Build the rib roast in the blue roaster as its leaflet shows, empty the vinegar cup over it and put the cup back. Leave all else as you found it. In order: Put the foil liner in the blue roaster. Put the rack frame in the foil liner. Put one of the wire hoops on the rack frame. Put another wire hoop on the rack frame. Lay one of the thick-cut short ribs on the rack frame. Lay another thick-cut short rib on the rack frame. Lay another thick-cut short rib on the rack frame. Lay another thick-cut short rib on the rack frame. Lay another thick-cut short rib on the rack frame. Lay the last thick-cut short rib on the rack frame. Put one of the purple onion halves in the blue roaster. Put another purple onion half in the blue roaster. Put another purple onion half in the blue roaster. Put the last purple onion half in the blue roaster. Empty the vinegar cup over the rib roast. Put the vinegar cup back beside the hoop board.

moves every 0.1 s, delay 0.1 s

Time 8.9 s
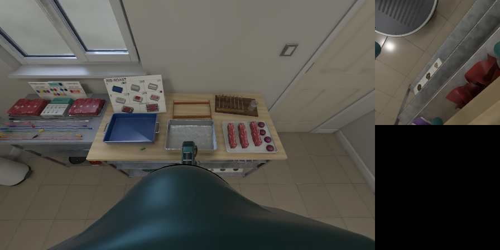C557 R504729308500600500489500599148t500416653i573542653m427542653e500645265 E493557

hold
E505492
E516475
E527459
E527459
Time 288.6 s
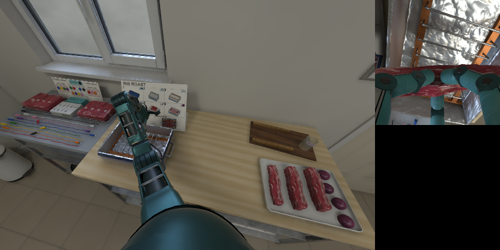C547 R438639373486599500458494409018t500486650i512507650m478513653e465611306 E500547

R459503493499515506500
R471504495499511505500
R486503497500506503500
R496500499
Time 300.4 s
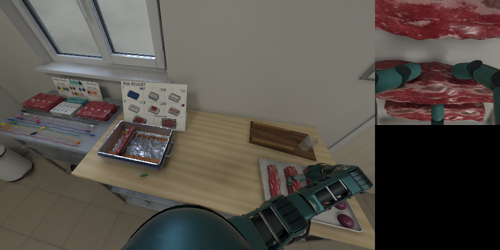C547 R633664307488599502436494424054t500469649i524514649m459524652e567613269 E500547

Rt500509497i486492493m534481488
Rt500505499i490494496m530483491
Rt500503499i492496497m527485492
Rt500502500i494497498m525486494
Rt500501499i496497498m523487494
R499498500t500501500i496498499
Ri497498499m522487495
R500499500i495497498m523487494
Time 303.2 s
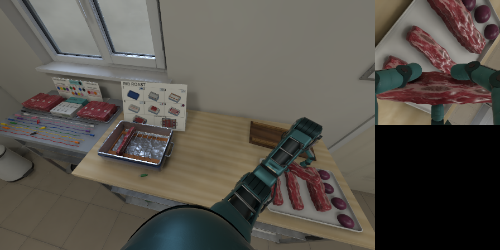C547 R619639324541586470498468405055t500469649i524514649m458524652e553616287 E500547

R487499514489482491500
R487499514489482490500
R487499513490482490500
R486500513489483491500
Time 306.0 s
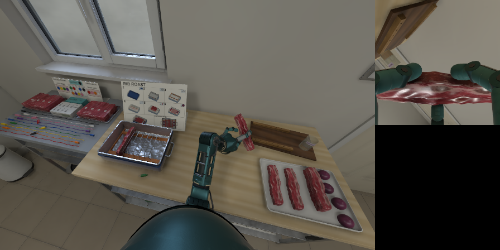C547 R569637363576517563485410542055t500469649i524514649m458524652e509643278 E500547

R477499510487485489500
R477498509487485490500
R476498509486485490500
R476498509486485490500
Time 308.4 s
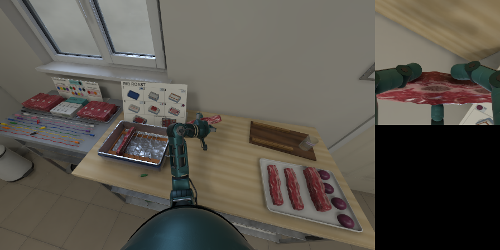C547 R524636378530556577406503535055t500469649i524514649m458524652e496640284 E500547

R477498504485490486500
R477498504486490485500
R478499503486490485500
R478499502486490485500
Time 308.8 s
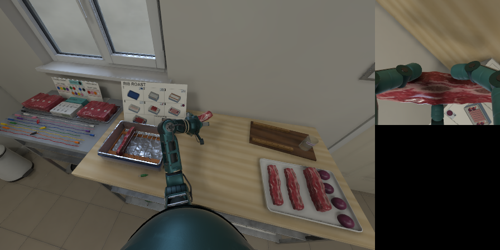C547 R514636380532566568406530515055t500469649i524514649m458524652e492638288 E500547

R478499502487490484500
R478499501487490484500
R479499501487491484500
R480499500487491484500
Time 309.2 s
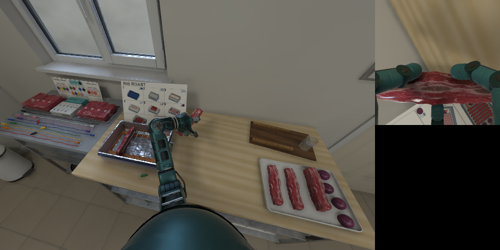C547 R506636380538571560414550496055t500469649i524514649m458524652e486635290 E500547

R480499499487491483500
R480499499488492483500
R480500499488492483500
R480500499488492483500
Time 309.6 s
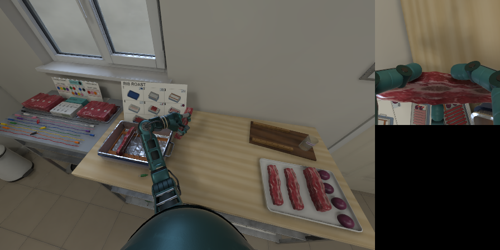C547 R496636380551570550433569472055t500469649i524514649m458524652e481634290 E500547

R480499498488492483500
R481500498488493483500
R481500498488493482500
R481500497488492482500i495497498
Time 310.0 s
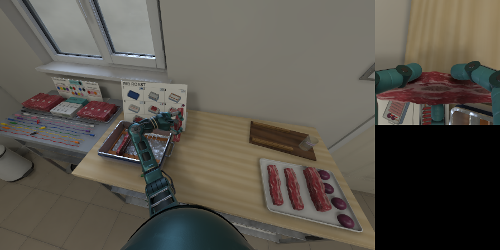C547 R488636379564563544457576452055t500469649i524514649m458524652e475632290 E500547

R481500497487492483500
R481501497488493483500
R481500498488493482500
R481500498488492482500
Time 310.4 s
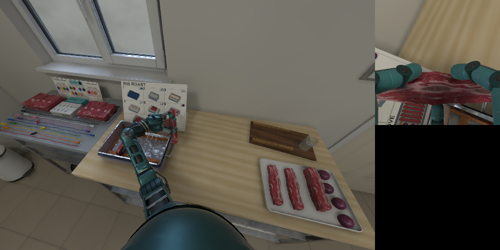C547 R480637378575553541484574434055t500469649i524514649m458524652e471631289 E500547

R481500498488492483500
R482501497487493483500
R481501497487493482500
R482501497488493483500
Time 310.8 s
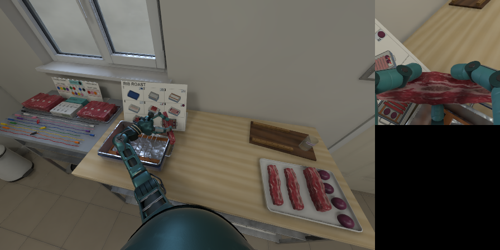C547 R473636377583539540510560421055t500469649i524514649m458524652e467630288 E500547

R484502497490493485500
R488506498492495489500
R493514499495497493500
R497517500
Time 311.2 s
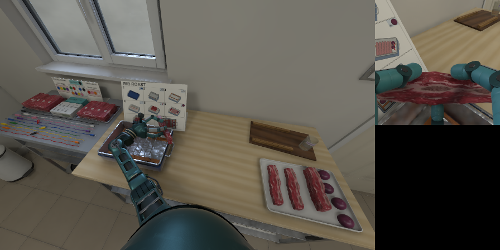C547 R466638376586528543528545415055t500469649i524514649m458524652e465630286 E500547

R500515500
R500509500500500500500
hold
hold
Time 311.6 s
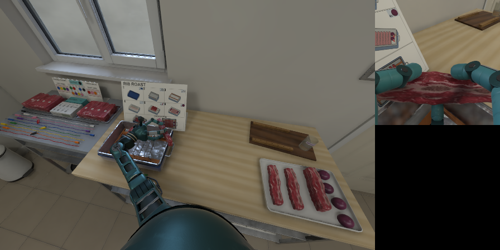C547 R466643377586526543529544415055t500469649i524514649m458524652e464629287 E500547

hold
Rm492504500
Rm488507500
Rm484509499
R501504500t500502500m490506499
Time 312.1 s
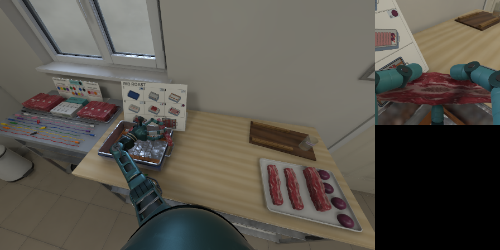C547 R466643377586526544529544415059t500469649i523513649m451529653e464629287 E500547

Rm502499500
Rt500501500m508496501
hold
hold
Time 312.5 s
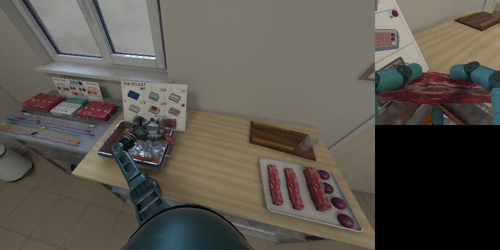C547 R466643377586526544530544415061t500469649i523513649m449529653e464629287 E500547

hold
R500505500i497498499m501499500
R498505499t500501500i499499500m500500499
R498505499t500499500i501500500m499501500
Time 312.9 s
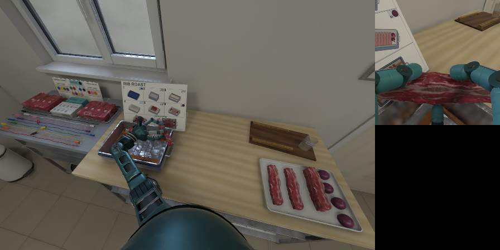C547 R466643376586526544530544415059t500469649i523513649m452528653e464629287 E500547

R499505499t500498500i501501500m497501500
Rt500497500i502501500m497502500
Rt500497500i502501500m497502500
R502506501501501503500t500491501i507504501m494503500
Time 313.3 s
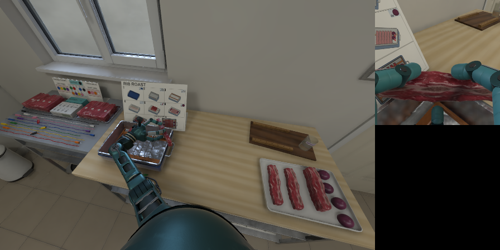C547 R465643376586526544530544415063t500468649i525514649m450529653e463629287 E500547

R503507502502501506500t500478503i522512503m490506500
R505506502498501512500t500473503i527515503
R505503502493501517500i526515501
R504499502490501520500t500495500i511506500m493504498
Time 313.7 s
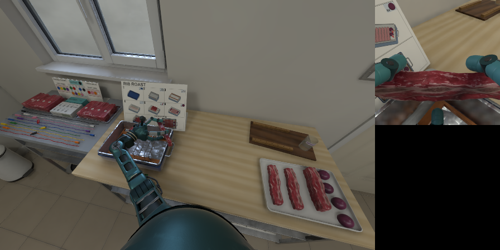C547 R466644377584533543525547415093t500448652i542524652m445532654e464629287 E500547

R502497501489500521500t500503500i499499500
R502496501490500521500t500505500i494496500m495503498
R503495501490500521500m500500499
R503495501490500521500m503498500
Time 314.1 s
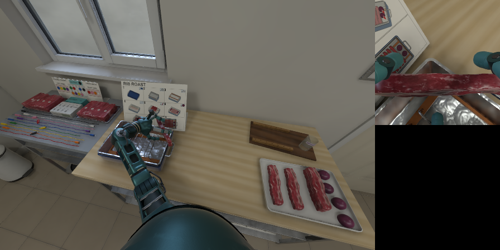C547 R467644377567566534510538408107t500444652i550529652m438536652e467629289 E500547

R503496501490500521500m505497500
R503496502489500520500m505497501
R503496502489500520500m505497500
R503497501490500520500m505497500
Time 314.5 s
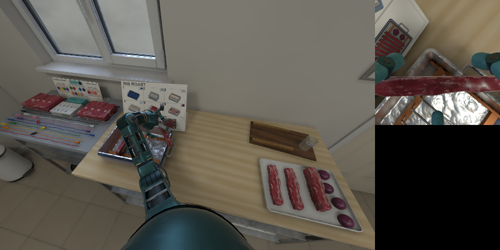C547 R467643377544587522501524403101t500445652i548528652m443533652e471627295 E500547

R503498501490500521500m505497500
R503499502489500521500m504498500
R503499502490501519500m504498500
R503500501492501516500m504498500
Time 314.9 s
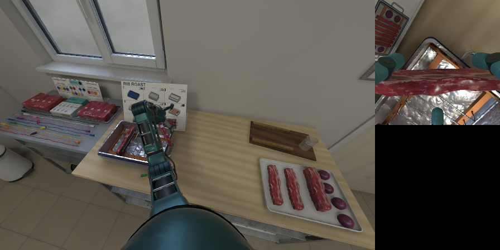C547 R467643377519598510496511401098t500445652i548528652m448530652e477623302 E500547

R502500501494500512500
R501500500496500507500
hold
hold
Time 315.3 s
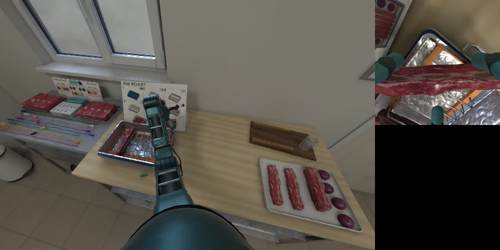C547 R467643377501600500495500400095t500445652i548528652m451528652e482620306 E500547

Rm501499500
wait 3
R500501501
hold
hold
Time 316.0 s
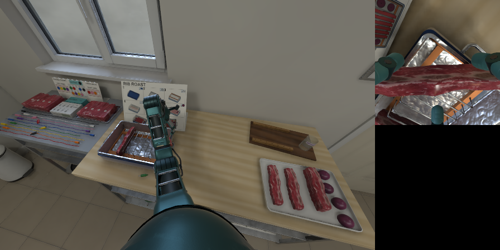C547 R468643377501600500494500400094t500445652i548528652m452528652e482620306 E500547

hold
Rt500506500i495497500m505497500
Rt500511500i490494500m510494500
Rt500512500i489494500m511494500
Rt500512500i489494500m511494500
Rt500512500i490494500m510494500
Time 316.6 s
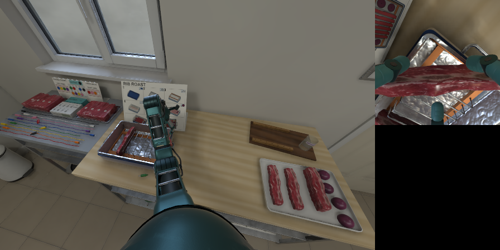C547 R468643377501600500494500400076t500454652i541523652m460523652e482620306 E500547

Rt500512500i490494500m510494500
Rt500512500i490494500m510494500
Rt500512500i490494500m510494500
Rt500512500i490494500m510494500
